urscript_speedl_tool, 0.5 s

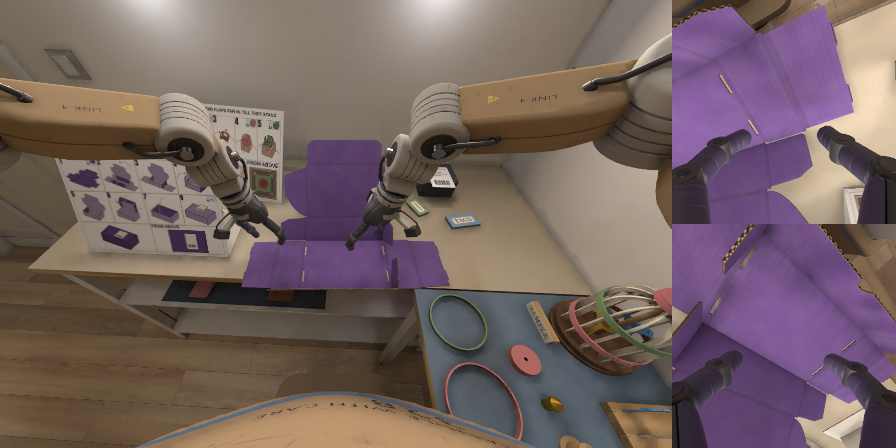R 70 431 330, -21 97 8, -77 -12 -63, 72, tips 0 -45 146, 0 44 147. L -174 452 349, 14 99 9, -92 10 37, 58, tips 0 38 146, 0 -37 146. Base. Head 0 49. Camera 1363, 0 75 66, 100 0 0

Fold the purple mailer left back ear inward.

speedl(in_tool([0.019, -0.028, 0.163, 0.14, -0.04, -0.21]), a=5) # right
rq_move(110) # right
set_thumb([0.000, 0.000, 0.000]) # right
set_index([0.000, 0.000, 0.000]) # right
speedl(in_tool([-0.118, 0.040, 0.088, 0.29, -0.34, 0.51]), a=5) # left
rq_move(137) # left
set_thumb([0.000, 0.000, 0.000]) # left
set_index([0.000, 0.000, 0.000]) # left
set_base([0.000, 0.000, 0.000])
set_head([0.00, 0.00])
